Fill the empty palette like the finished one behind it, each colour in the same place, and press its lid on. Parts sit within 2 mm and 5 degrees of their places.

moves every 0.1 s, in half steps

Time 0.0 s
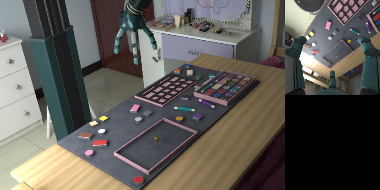C528 R481608538500600500589500454148t500416653i573542653m427542653e459529580

hold
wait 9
B501500497
B505500489
B510500478
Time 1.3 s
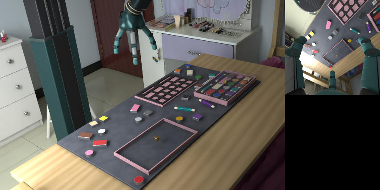C528 R480607536500600500588500453148t500416653i573542653m427542653e459529578

R501502497 B514500467
B518499457
R499502496 B522499448
B526499441
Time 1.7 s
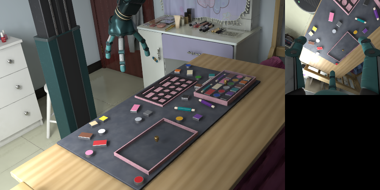C528 R471608522500600500581500442148t500416653i573542653m427542653e455529566

R499500498 B528498435
B530498429
B532498426
R499500498 B534498424
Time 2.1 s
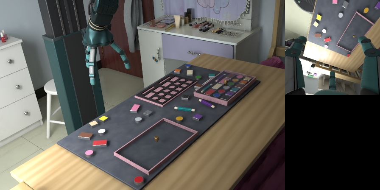C528 R454607503500600500569500428148t500416653i573542653m427542653e445529547

B534497422
B533497422
B532498426
B531498431
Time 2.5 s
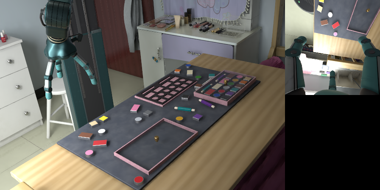C528 R424608482500600500548500412148t500416653i573542653m427542653e430529529

B529498435
B526498441
B522498450
R501500502 B518499459
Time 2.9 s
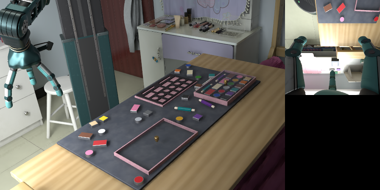C528 R401608472500600500530500405148t500416653i573542653m427542653e415529518

B514499468
R502498503 B509499478
B505499488
R504498502
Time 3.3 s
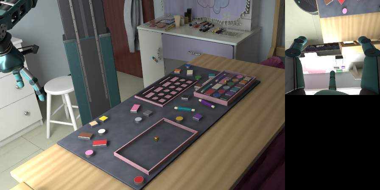C528 R392608470500600500524500403148t500416653i573542653m427542653e409529514

hold
hold
hold
hold
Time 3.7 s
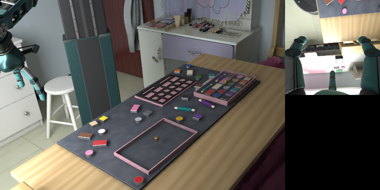C528 R392608470500600500524500403148t500416653i573542653m427542653e409529514

R519504485496486493500t500503500i498499500m502499500 B500500500
R540506469490470488500t500508500i493496500m507496500
R559506459487460484500t500512500i490494500m510494500
R572504456486452483500t500510500i491495500m509495500
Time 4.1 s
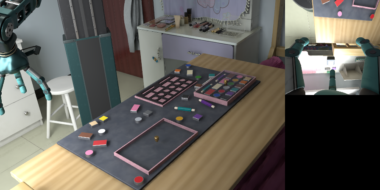C528 R400608464509599495541492409135t500424653i566538653m434538653e413531514

R583506455485440481500t500507500i491495500m509495500
R589504454484432482500t500505500i491495500m509495500e543526501
R591502460485430484500t500505500i491495500m509495500e543538508
R592500466485430484500t500506500i491495500m509495500e543518503
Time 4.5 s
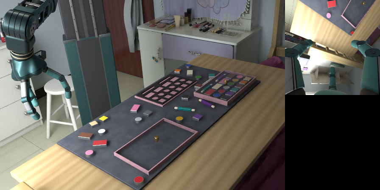C528 R420609455526596492577475442112t500433653i554531653m446531653e422537514

R596498471484424486500t500507500i491495500m509495500
R601496475483414489500t500508500i490494500m510494500e550500501
R601496480484410494500t500508500i490494500m510494500e553510508
R599494483483410499500t500508500i490494496m510494496e554520510
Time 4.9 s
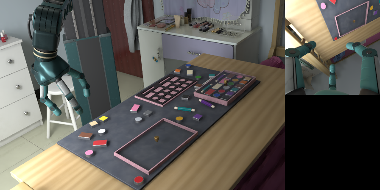C528 R442608449536593501593464502088t500443653i543525653m457525653e433538514

R591496489483410504500t500508500i490494491m510494491
R584494490481410508500t500508500i490494487m510494487
R577494493482416512500t500511496i490494488m510494488
R571494492483420514500t500512491i492495493m508495493
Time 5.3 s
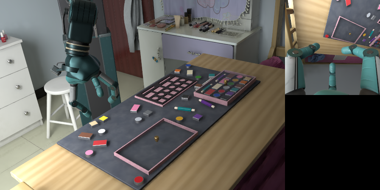C528 R461607448525596511572474564059t500454652i529517640m471517640e445544517

R563492490482426516500t500512488i497498497m503498497
R555490488480434518500t500511488i498499499m502499499
R549490487482442516500t500509495i497498498m503498498
R543488489484452515500t500505502i490494495m510494495
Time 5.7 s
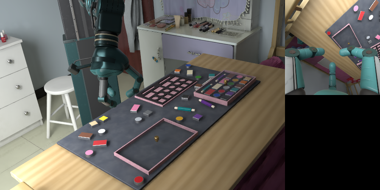C528 R473605445508600506532492594041t500470638i524514637m476514637e453547521

R531490492487466513500t500495504i499500500m501500500
R518494495491478508500t500499497
R509496496495488503500t500501495i505503502
Rt500504496
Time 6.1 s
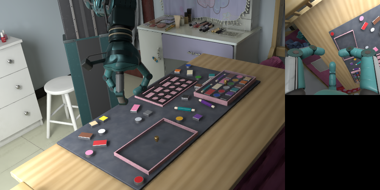C528 R478604444500600500513500599039t500470638i523513636m477513636e456549523

Rm499501500
hold
Rt500501500
hold
hold
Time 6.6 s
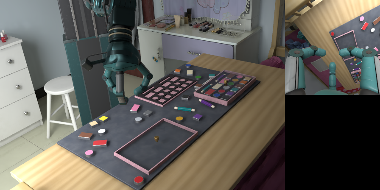C528 R478604443500600499513500599039t500472637i524514636m476514636e456549523

R500504500
R500510500e502504499
R500518500e502516499
R500526500e502528499
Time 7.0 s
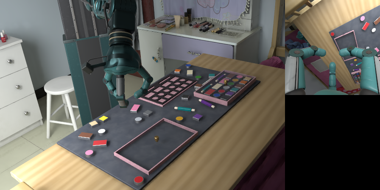C528 R478607443500600500514500599039t500472637i524514636m476514636e456550523

R500534500e502534499
R500542500e502534499
R500542500e502532499
R500536500e502532499
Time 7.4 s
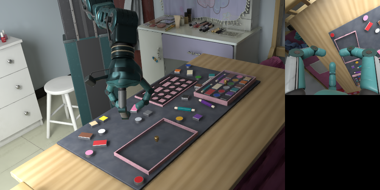C528 R478616443500600500514500599039t500472637i524514636m476514636e456558523

R500534500e502534499
R500532500e500534500
R500532500e500532500
R500530500e501530497
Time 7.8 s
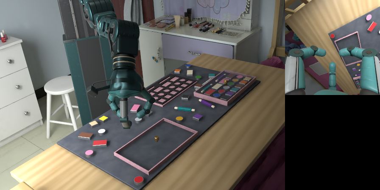C528 R478623443500600500514500599039t500472637i524514636m476514636e456565523

R500532500e501532497
R500532500e500534500
R500530500e500534500
R500532500e500532500
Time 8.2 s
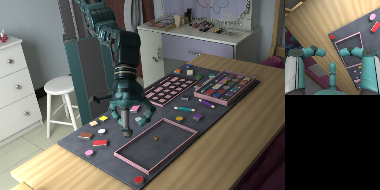C528 R478630443500600500514500599039t500472637i524514636m476514636e456572523

R500532500e499532498
R500534500e499534498
R500536500e500534500
R500534500e500532500
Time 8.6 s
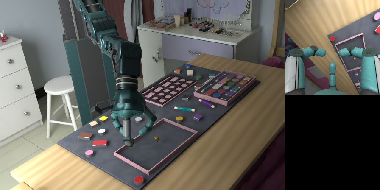C528 R478638443500600500514500599039t500472637i524514636m476514636e456580523

R500530500e500532500
R498532501e499534498
R500532500e500532500
R500532500e501532497
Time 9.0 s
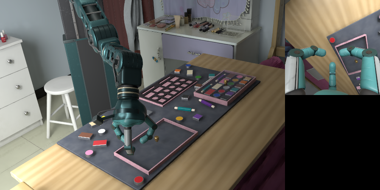C528 R478645443500600500514500599039t500472637i524514636m476514636e456587523

R500532500e502534499
R500534500e500534500
R500532500e500532500
R500530500e500532500
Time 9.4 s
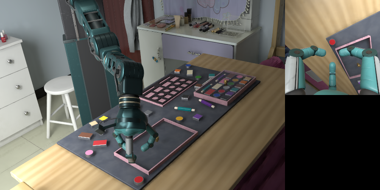C528 R478652443500600500514500599039t500472637i524514636m476514636e456594523

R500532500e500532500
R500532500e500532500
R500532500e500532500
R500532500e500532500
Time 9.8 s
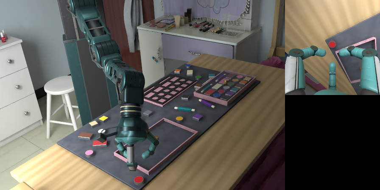C528 R478660443500600500514500599039t500472637i524514636m476514636e456601523

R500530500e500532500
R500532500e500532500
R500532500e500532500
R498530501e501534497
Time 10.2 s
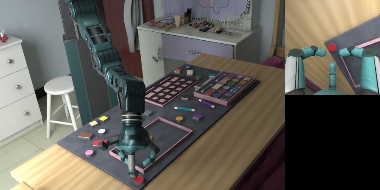C528 R478667443500600500514500599039t500472637i524514636m476514636e456608523

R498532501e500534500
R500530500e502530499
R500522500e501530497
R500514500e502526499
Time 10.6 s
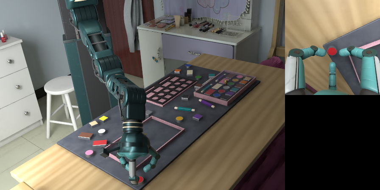C528 R478672443500600500514500599039t500472637i524514636m476514636e456615523

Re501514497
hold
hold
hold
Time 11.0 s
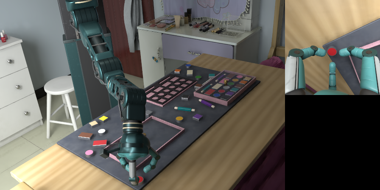C528 R478672443500600500514500599039t500472637i524514636m476514636e456617523

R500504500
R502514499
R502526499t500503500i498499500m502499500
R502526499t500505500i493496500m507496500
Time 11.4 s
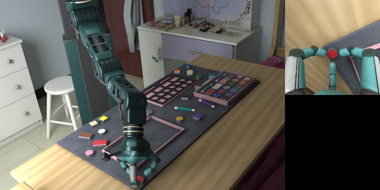C528 R478676443500600500514500599037t500474637i523513636m477513636e456617522

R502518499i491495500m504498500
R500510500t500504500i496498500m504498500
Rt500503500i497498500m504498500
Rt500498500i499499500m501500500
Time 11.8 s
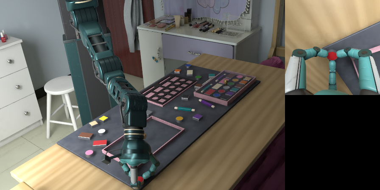C528 R478678443500600499514501599025t500478637i517510637m482510636e456616522

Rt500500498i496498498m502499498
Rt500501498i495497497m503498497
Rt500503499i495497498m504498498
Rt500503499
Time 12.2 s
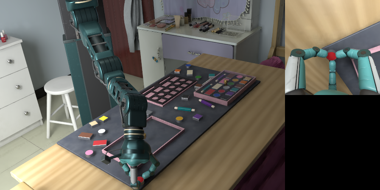C528 R478678443500600499514501599024t500477636i516509636m483510636e456616522

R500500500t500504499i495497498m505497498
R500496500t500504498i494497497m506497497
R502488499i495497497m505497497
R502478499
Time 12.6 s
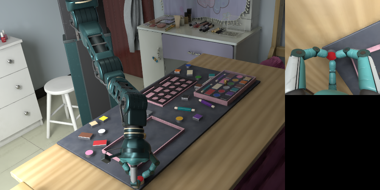C528 R478676443500600500514500599024t500477636i516509636m483510636e456616522

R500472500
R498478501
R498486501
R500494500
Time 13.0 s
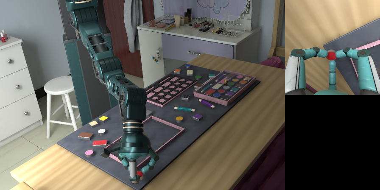C528 R478672443500600499514500599024t500477636i516509636m483510636e456617522

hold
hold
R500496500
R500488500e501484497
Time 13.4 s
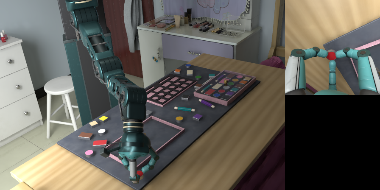C528 R478671443500600500514500599024t500477636i516509636m483510636e456616522

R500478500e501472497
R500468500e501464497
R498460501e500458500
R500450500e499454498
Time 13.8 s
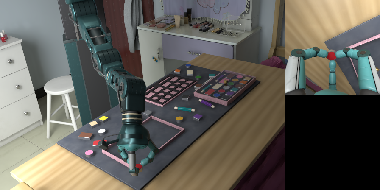C528 R478663443500600500514500599024t500477636i516509636m483510636e456609522

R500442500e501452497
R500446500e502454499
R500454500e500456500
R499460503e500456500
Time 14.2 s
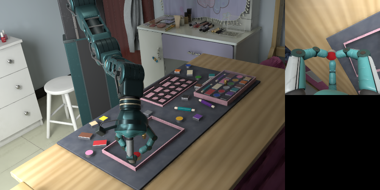C528 R478652443500600500514500599024t500477636i516509636m483510636e456599522

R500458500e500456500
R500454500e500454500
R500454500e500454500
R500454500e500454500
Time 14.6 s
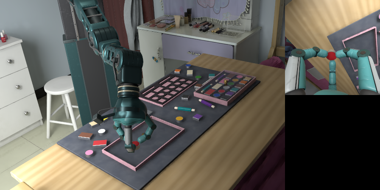C528 R478642443500600500514500599024t500477636i516509636m483510636e456589522

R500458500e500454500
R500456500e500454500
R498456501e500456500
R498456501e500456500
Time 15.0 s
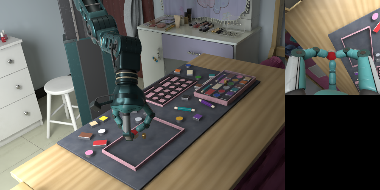C528 R478632443500600500514500599024t500477636i516509636m483510636e456579522

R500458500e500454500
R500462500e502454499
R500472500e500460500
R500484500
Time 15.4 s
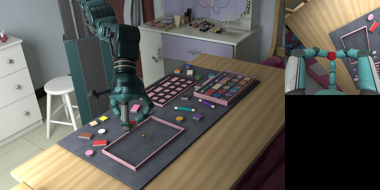C528 R478624443500600499514500599024t500477636i516509636m483510636e456569522

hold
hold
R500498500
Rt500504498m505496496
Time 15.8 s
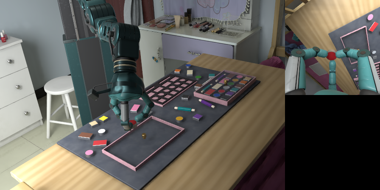C528 R478624443500600500514500599024t500477636i516509636m483510636e456569522

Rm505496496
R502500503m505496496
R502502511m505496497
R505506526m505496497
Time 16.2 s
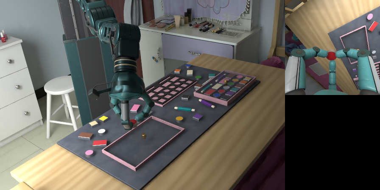C528 R478625445500600499514501599024t500477636i516509636m483510636e456571523

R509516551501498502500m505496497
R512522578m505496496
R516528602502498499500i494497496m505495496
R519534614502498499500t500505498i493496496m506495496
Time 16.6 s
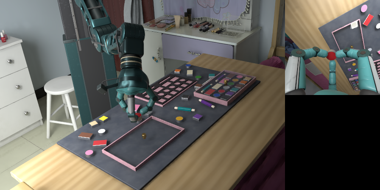C528 R482630463500600500512500599024t500477636i516509636m483510636e456591535

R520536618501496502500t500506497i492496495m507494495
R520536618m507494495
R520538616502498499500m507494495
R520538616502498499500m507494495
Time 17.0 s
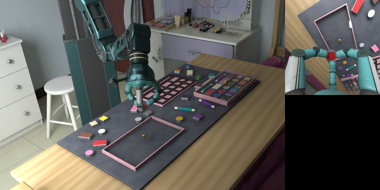C528 R486638489500600499510501600024t500477636i516509636m483510636e455608554

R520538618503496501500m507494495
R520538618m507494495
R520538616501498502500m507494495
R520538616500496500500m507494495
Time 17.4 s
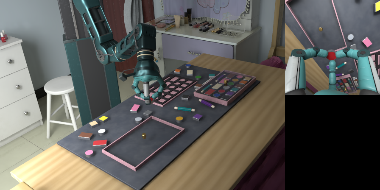C528 R490646512500600499508501600024t500477636i516509636m483510636e451618572

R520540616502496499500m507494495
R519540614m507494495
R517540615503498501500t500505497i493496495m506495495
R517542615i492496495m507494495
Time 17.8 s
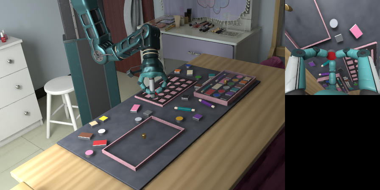C528 R494656541500600499506501600024t500477636i516509636m483510636e443623587

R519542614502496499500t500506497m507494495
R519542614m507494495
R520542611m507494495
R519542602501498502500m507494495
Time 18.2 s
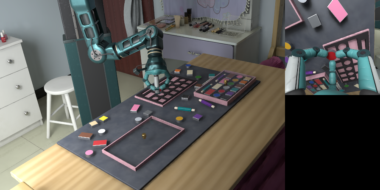C528 R499665566500600499504501600024t500477637i516509636m483510636e437625595

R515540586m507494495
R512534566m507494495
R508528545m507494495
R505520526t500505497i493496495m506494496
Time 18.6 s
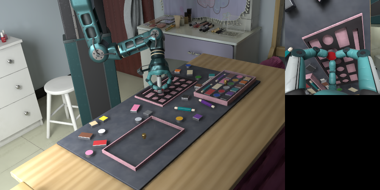C528 R501672579499600499503501600024t500477637i516509636m483510636e437625597

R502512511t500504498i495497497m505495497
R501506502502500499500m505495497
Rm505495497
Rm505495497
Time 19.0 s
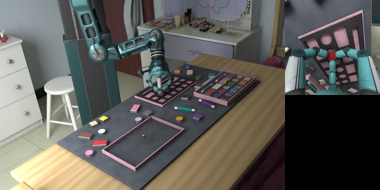C528 R501673580500600500503500600024t500477637i516509636m483510636e436625597

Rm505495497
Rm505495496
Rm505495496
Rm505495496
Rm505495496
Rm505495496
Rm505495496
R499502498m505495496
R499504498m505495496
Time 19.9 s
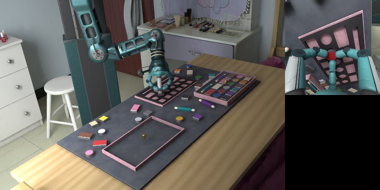C528 R501674579500600500503500600024t500477637i516509636m483510637e436625597

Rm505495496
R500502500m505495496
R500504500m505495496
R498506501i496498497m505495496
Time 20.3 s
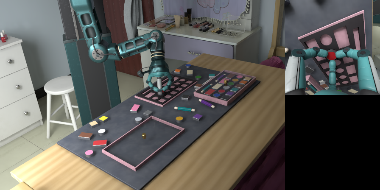C528 R501674579500600500503500600024t500477637i516509636m483510637e436625597

Ri495497497m505495496
Rm505495496
Ri496498497m505495496
Rm505495496
Rm505495496
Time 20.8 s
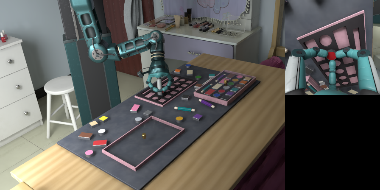C528 R501675579500600500503500600024t500477637i516509636m483510636e436625597

R500500500m505495496
Rm505495496
Rm505495496
Rt500503498i497498498m503496497
R500502500t500501500i499500500m501499500
Rt500499500i501500500m499500500
R500502500t500498500i502501500m498501500
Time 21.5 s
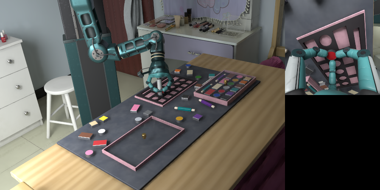C528 R501675579500600500503500600025t500477637i516509636m483510637e436625597

Rt500497500i502501500
Ri505503500m496502500
Rt500499500
hold
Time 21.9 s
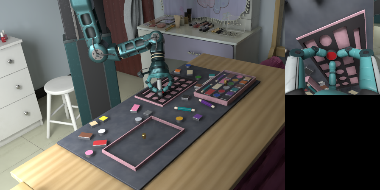C528 R501675579500600500503500600033t500474637i520512636m479512637e436625597

Ri502501500
hold
R500498500t500501500
R500490500
R499480496t500498500i502501500m497501500
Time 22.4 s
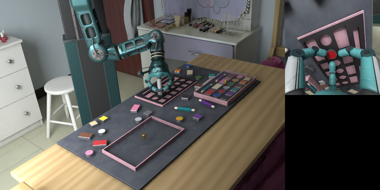C528 R501674579500600500503500600034t500475637i522513636m478513637e436625597

R503476486
R511476469499498498500i502501500
R519478445
R525482422500496500500
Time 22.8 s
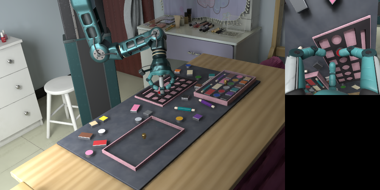C528 R503669572501600500502500600039t500473637i524514637m476514637e439624596

R529488405
R531492397498496501500
R531496394498494501500
R534500394
